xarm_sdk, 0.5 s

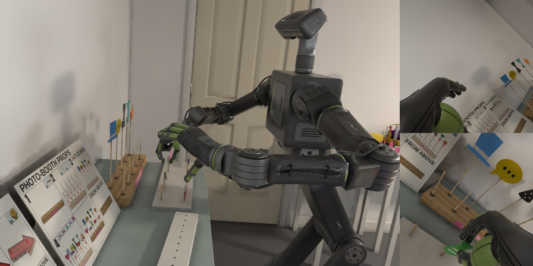R 488 -131 906, 5 -1 -100, 100 -3 5, 17, tips 15 31 124, 24 63 125, 7 63 125, -10 41 66, -21 39 59. L 446 423 1107, 55 -56 -62, -43 44 -79, 96, tips 15 12 123, 21 -106 124, 4 -106 125, -13 -107 122, -28 -104 102. Base. Camera 452 1234 1371, -6 -97 -24, -100 5 8
right.set_servo_cartesian([487.9, -130.6, 905.9, 177.1, 0.3, 88.3])
right.set_gripper_position(152)
right.move_thumb(15.2, 30.8, 123.8)
right.move_index(23.8, 62.9, 125.3)
right.move_middle(6.7, 63.0, 125.0)
right.move_ring(-9.7, 40.6, 66.1)
right.move_little(-20.9, 39.2, 59.4)
left.set_servo_cartesian([446.1, 423.1, 1106.7, -128.1, -0.2, -135.5])
left.set_gripper_position(850)
left.move_thumb(15.0, 12.0, 123.1)
left.move_index(21.1, -105.7, 124.2)
left.move_middle(4.0, -106.2, 125.3)
left.move_ring(-12.5, -106.9, 121.5)
left.move_little(-28.1, -104.4, 102.2)
base.move(0.0, 0.0, 0.0)

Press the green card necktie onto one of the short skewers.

right.set_servo_cartesian([487.9, -130.8, 884.8, 177.0, 0.3, 88.2])
right.set_gripper_position(151)
right.move_thumb(15.1, 30.0, 123.8)
right.move_index(23.2, 63.6, 125.3)
right.move_middle(6.6, 63.0, 124.9)
right.move_ring(-9.7, 40.6, 66.2)
right.move_little(-20.7, 39.2, 59.4)
left.set_servo_cartesian([446.1, 423.1, 1106.8, -128.2, -0.2, -135.5])
base.move(0.0, -0.1, 0.0)
